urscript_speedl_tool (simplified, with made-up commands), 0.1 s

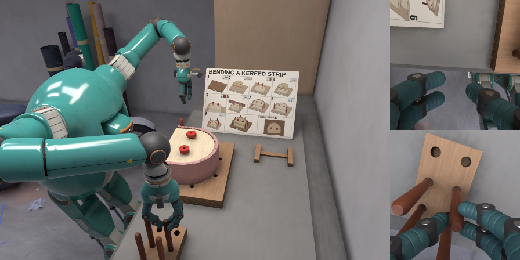R -108 576 477, -1 100 0, 100 0 10, 8, tips 0 -14 146, 12 11 147, -12 11 147. L -72 539 1122, 0 100 0, -24 0 -97, 21, tips 0 20 146, 12 -18 147, -12 -18 147. Base. Camera 739, -3 53 85, 100 6 0

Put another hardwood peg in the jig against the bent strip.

right: speedl(in_tool([0.000, 0.000, 0.000, 0.00, 0.00, 0.00]), a=5)
right: rq_move(255)
right: set_thumb([0.000, 0.031, -0.009])
right: set_index([0.000, -0.029, -0.009])
right: set_middle([0.000, -0.030, -0.009])
left: speedl(in_tool([0.000, 0.000, 0.000, 0.00, 0.00, 0.00]), a=5)
left: rq_move(213)
left: set_thumb([0.000, 0.000, 0.000])
left: set_index([0.000, 0.000, 0.000])
left: set_middle([0.000, 0.000, 0.000])
set_base([0.000, 0.000, 0.00])
